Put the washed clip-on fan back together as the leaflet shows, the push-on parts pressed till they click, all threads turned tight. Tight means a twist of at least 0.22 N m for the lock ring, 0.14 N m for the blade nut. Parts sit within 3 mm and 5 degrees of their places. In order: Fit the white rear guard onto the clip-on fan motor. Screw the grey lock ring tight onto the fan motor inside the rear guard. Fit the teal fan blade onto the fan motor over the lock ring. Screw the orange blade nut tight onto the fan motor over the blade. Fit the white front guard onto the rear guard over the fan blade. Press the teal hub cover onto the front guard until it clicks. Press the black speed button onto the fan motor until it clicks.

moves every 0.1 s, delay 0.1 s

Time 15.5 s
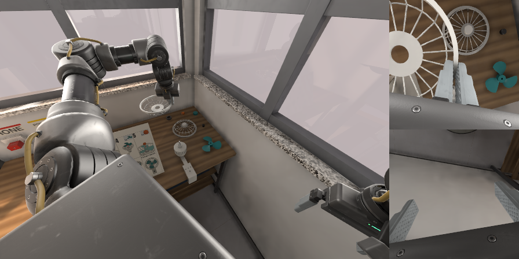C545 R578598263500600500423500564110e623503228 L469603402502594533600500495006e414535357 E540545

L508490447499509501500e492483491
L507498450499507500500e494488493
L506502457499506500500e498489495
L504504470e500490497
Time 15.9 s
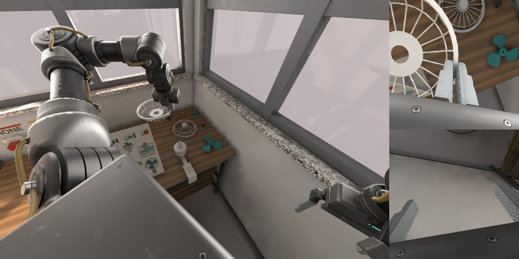C545 R578598263500600500423500564110e623503228 L472600381505594533599500484006e410528354 E540545

L503503481499502500500e502492498
L502502491499501500500e501495499
hold
L500500499
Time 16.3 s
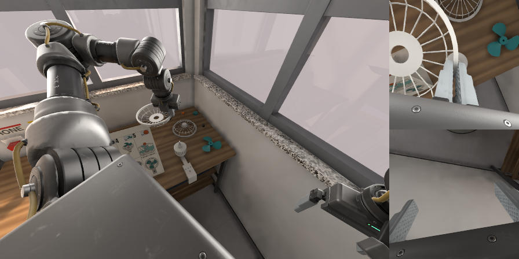C545 R578598263500600500423500564110e623503228 L473601374506595532598500481006e410525352 E540545

hold
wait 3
L501499500
hold
hold
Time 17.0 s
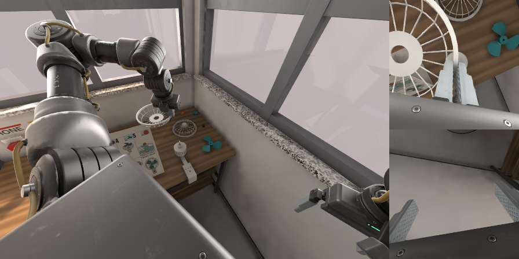C545 R578598263500600500423500564110e623503228 L473601374506595532598500481006e410525352 E540545

hold
B499500498
B497500493
B493500485
B489500476
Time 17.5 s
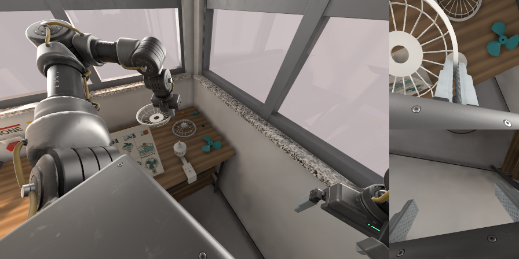C545 R578598263500600500423500564110e623503227 L473601374506595531598500481006e410525352 E540545

B486500467
R500499497 L501498498 B483501460
B479501453
B475501447
